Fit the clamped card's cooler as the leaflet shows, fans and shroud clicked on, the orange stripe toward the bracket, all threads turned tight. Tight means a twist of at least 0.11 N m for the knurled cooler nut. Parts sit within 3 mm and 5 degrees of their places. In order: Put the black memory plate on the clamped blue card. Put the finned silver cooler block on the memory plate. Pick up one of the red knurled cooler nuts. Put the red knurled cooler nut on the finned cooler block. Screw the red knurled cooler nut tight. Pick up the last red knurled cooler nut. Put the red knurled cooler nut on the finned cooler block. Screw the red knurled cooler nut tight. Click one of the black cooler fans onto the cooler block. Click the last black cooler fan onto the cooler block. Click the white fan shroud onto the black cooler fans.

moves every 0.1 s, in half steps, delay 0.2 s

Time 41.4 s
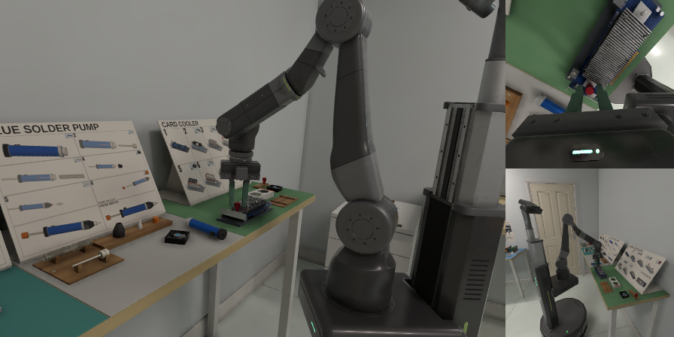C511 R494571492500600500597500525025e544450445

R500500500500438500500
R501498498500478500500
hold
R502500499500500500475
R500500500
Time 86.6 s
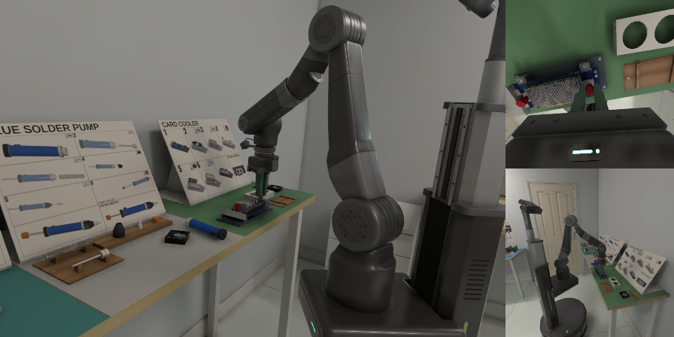C511 R512571523500600500561500580021e544453459

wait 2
R501500498500452500500
R501500498500406500500
R500500500500392500500
R500498500500392500500
R501498498500392500500
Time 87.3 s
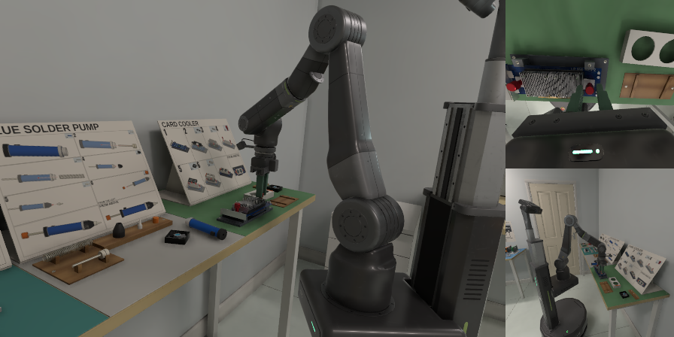C511 R512571523500600500539500592025e544453459

R501498498500392500500
R499500498500390500500
R499500498500390500500
R501498498500392500500
R501498498500392500500
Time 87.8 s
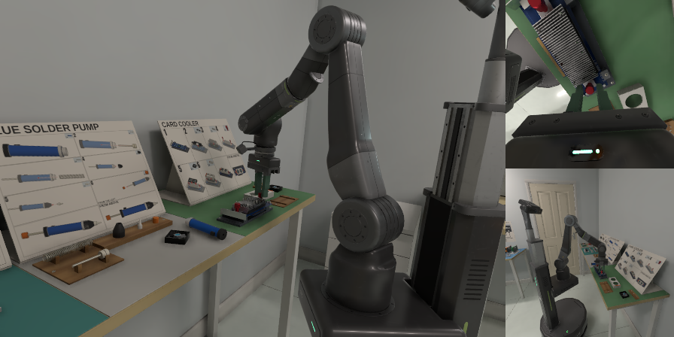C511 R512571523500600500432500573025e544453459

R499498498500390500500
R499500498500390500500
R501500498500392500500
R501498498500392500500
R499498498500390500500
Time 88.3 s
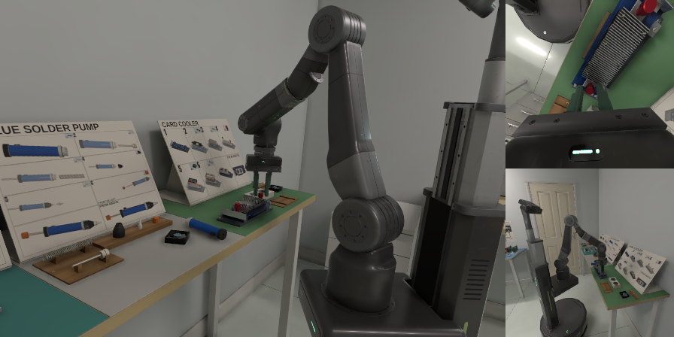C511 R512571523500600500402500478025e544453459

R499498498500390500500
R501500498500392500500
R502498499500392500500
R500498500500392500500
R499500498500390500500
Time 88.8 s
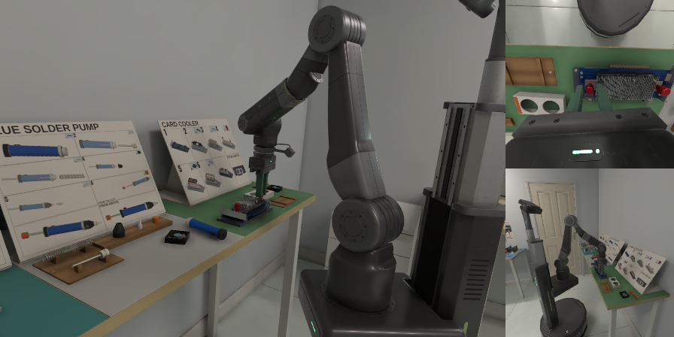C511 R512571523500600500470500405025e544453459

R501500498500390500500
R501498498501392502500
R499498498501392502500
R499498498502390499500
R499498498502390499500
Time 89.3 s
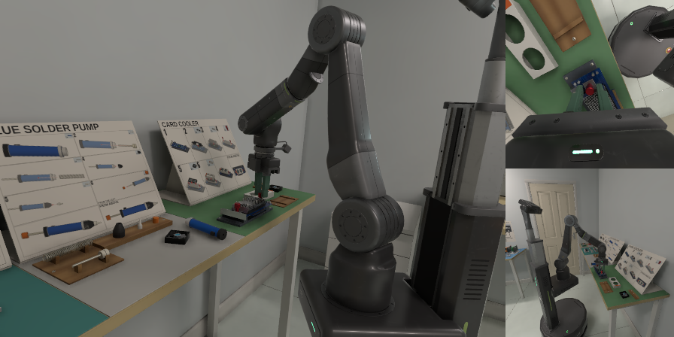C511 R512571523500600500559500419025e544453459

R501500498500392500500
R501500498500392500500
R501498498500398500500
R499498498500438500500
R499498498500480500500
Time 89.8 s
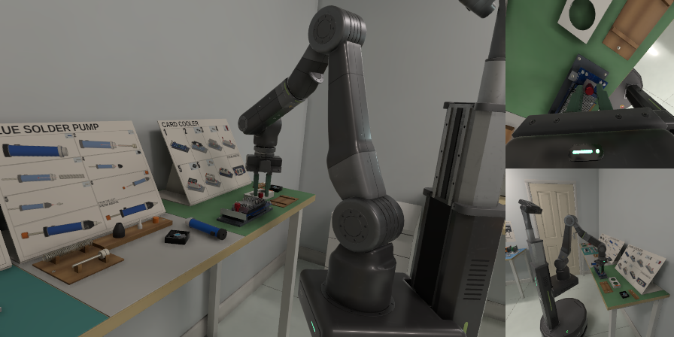C511 R512571523500600500598500521025e544453459

hold
R501498498500500500475
hold
hold
hold
hold
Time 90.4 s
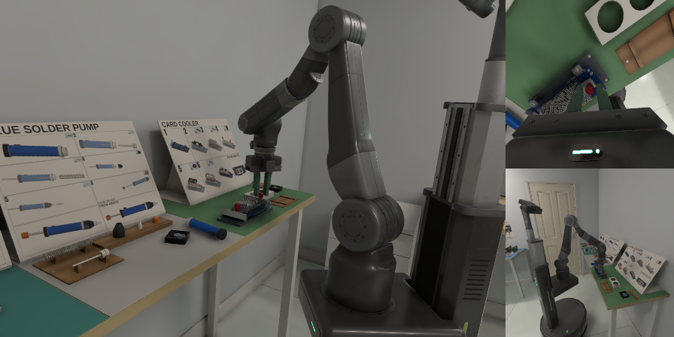C511 R512571523500600500588500547025e544453459

hold
R500500500500508500500
R500500500500546500500
R500500500500588500500
R500500500502606499500
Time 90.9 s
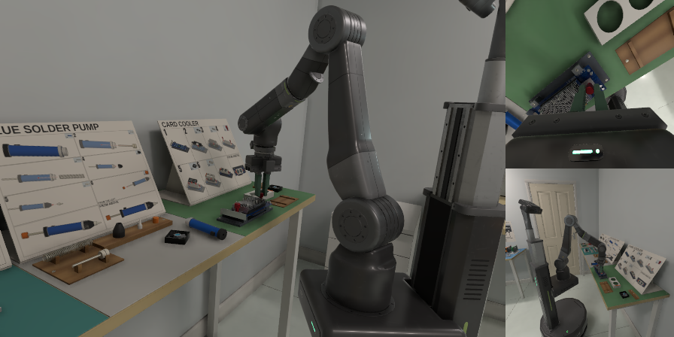C511 R512571523500600500589500545015e544453459

R502500499502610499500
R502500499500610500500
R502500499500608500500
R502500499502608499500
R502500499502610499500
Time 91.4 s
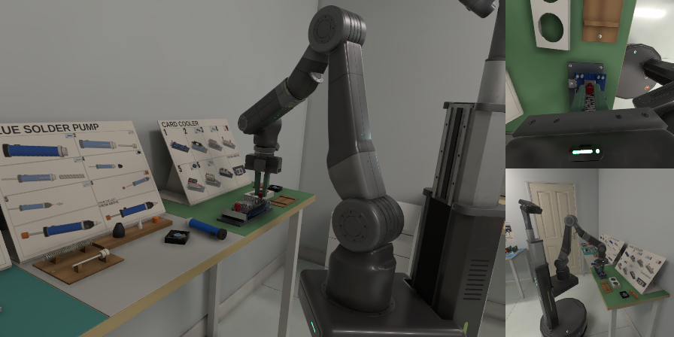C511 R512571523500600500589500454015e544453459

R502500499500610500500
R501500498500610500500
R502500499500610500500
R501500498500608500500
R502500499500608500500
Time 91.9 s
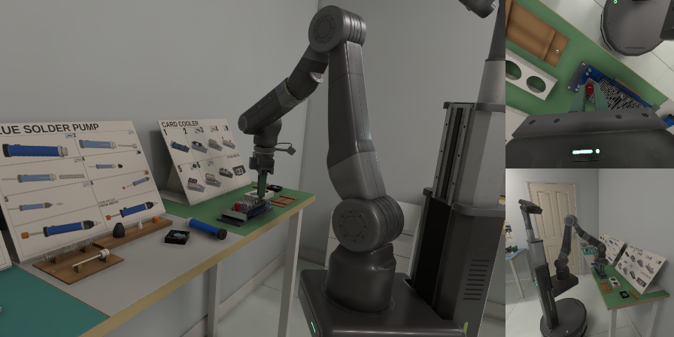C511 R512571523500600500515500401015e544453459

R501500498500610500500
R501500498500610500500
R501500498500608500500
R501500498500608500500
R501500498500610500500
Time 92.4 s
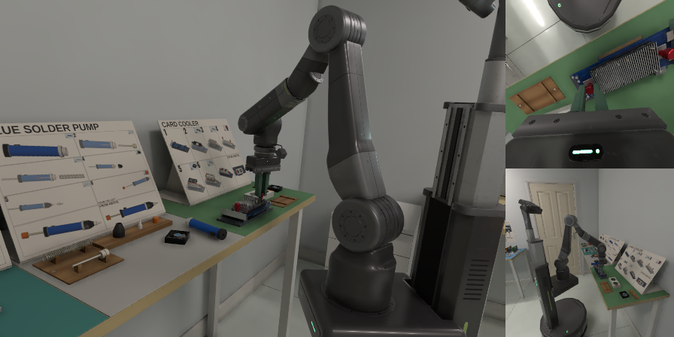C511 R512571523500600500416500446015e544453459

R501500498500610500500
R501500498500608500500
R501500498500608500500
R501500498500610500500
R501500498500610500500
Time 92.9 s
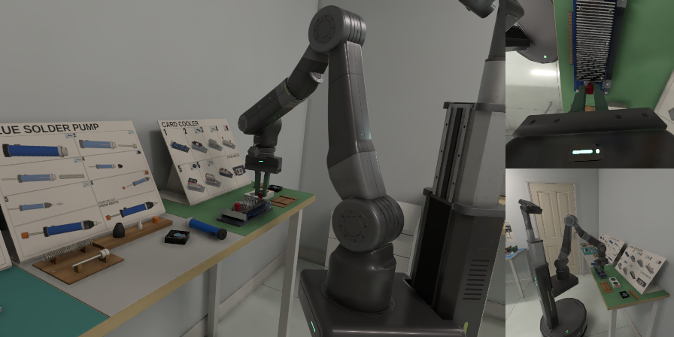C511 R512571523500600500411500545015e544453459

R501500498500608500500
R499500498500608500500
R499500498500610500500
R499500498500610500500
R499500498500602500510
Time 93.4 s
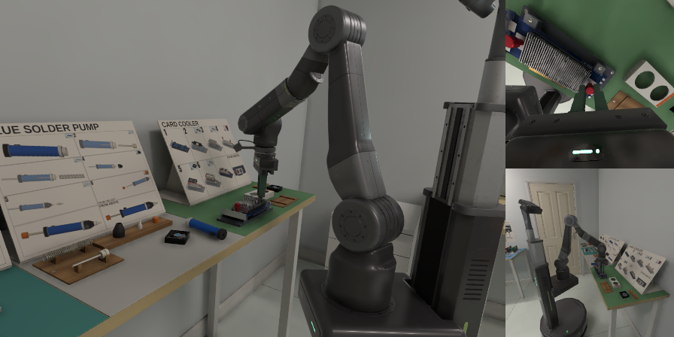C511 R512571523500600500494500600015e544453459

R499500498500562500500
R502500499500520500500
hold
R499500498500500500500
hold
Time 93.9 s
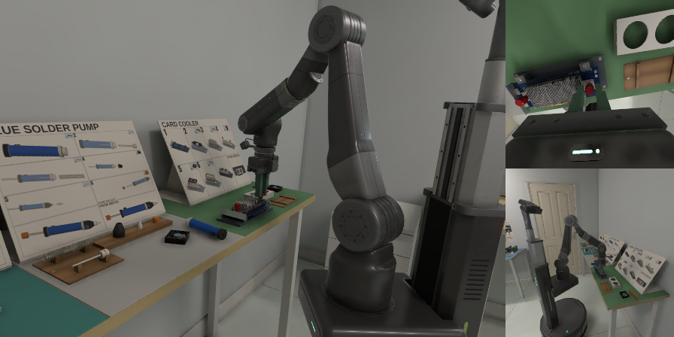C511 R512571523500600500560500580025e544453459

hold
hold
R501498498500454500500
R501498498500408500500
R501498498500392500500
R499498498501390502500
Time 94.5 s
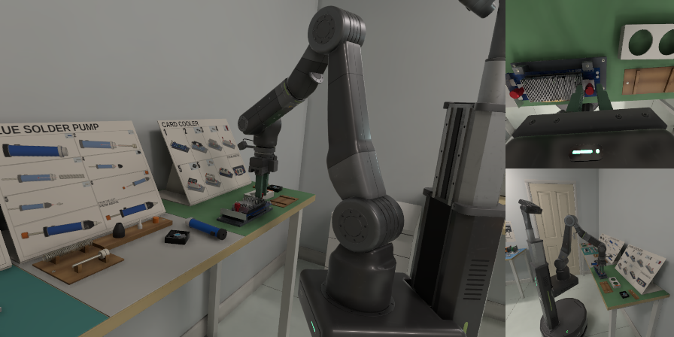C511 R512571523500600500539500592025e544453460

R499498498501390502500
R501500498500392500500
R501500498500392500500
R499498498500390500500
R500498500500390500500
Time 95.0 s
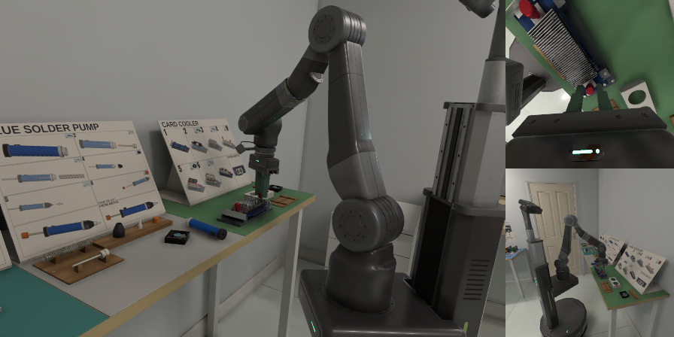C511 R512571523500600500449500586025e544453459

R502498499500392500500
R501500498500392500500
R501500498500392500500
R499500498500390500500
R499498498500390500500
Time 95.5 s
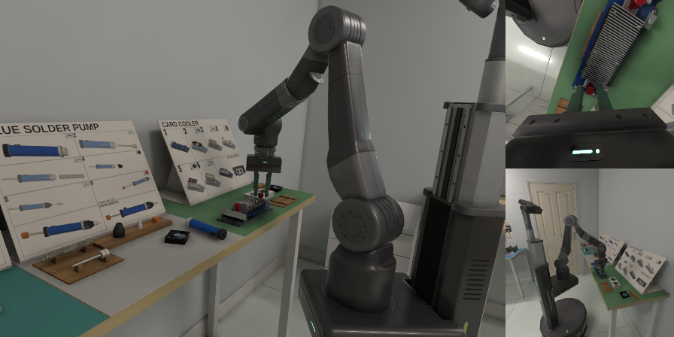C511 R512571523500600500401500489025e544453459

R499498498502392499500
R501498498502392499500
R501498498500390500500
R499498498500390500500
R499500498500392500500
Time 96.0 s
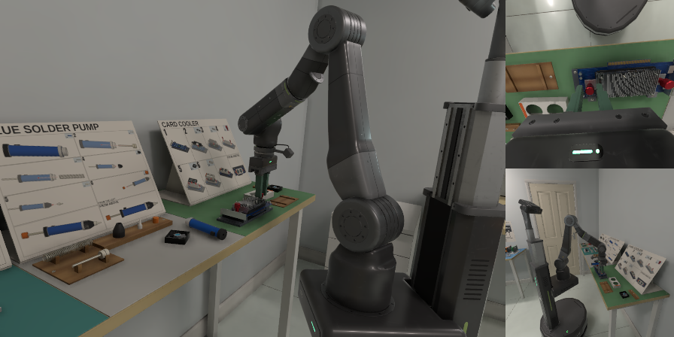C511 R512571523500600500460500408025e544453459

R501500498500392500500
R502498499500392500500
R501498498500390500500
R499500498500390500500
R499500498500392500500
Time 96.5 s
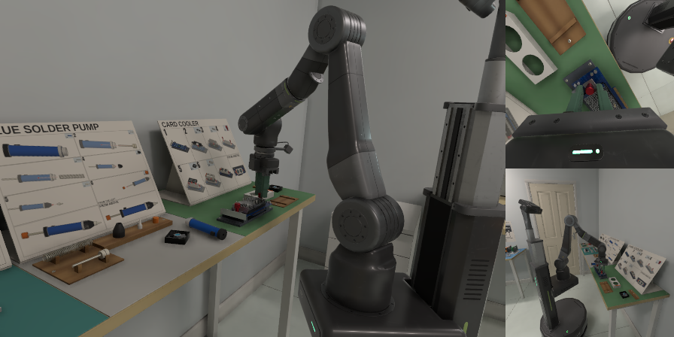C511 R512571523500600500559500419025e544453459

R499498498500392500500
R501498498500390500500
R501498498501390502500
R501500498501400502500
R499500498500438500500
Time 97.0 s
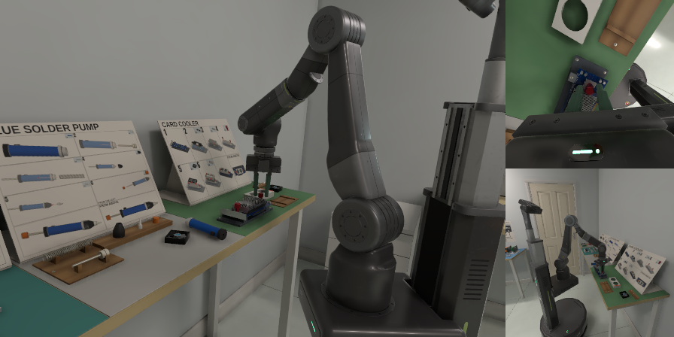C511 R512571523500600500599500511025e544453460

R499498498500478500500
hold
R502498499500502500475
hold
hold
